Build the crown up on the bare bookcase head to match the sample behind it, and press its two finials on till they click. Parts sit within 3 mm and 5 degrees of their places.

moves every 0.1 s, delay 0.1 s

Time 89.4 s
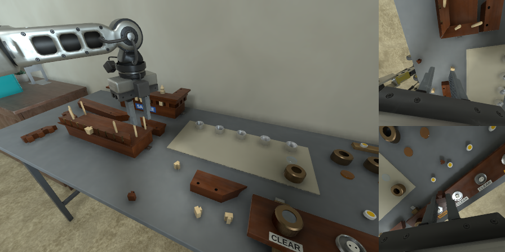C533 R619564301500600500559500420019e617514229 L462565354499600500571501571034e404516312 E524533

hold
hold
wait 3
R501501499
hold
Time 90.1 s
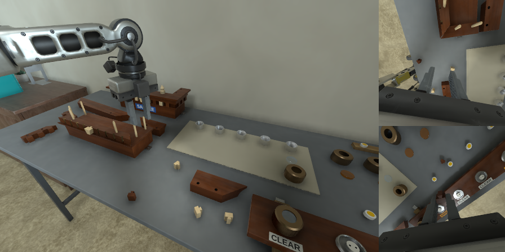C533 R619564301500600500559500419019e617514229 L462565354500600500571501571034e404516312 E524533

hold
hold
B498500497
B496500487
L500500500 B492500474
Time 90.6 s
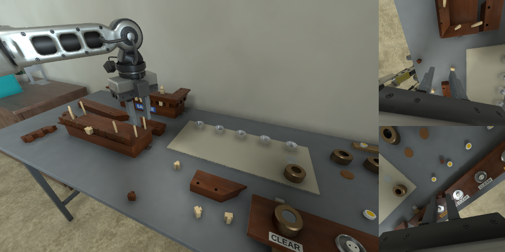C533 R619564301500600500559500419019e617514227 L462565354500600500571501571034e405516312 E524533

R501500499 L501500500 B488500461
B484501450
B482501441
R500499499500501500500 L501500500 B479501434
